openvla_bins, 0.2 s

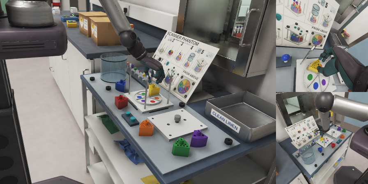R 75 -55 1100, 1 87 50, 99 4 -9, 22, tips 15 29 124, 24 65 125, 6 65 125, -10 41 62, -22 40 57. Base. Camera 1317, 6 -89 -44

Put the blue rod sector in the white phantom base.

123 99 117 127 120 124 57 128 128 128 128 128 128 128 128 128 128 128 129 128 128 128 128 128 128
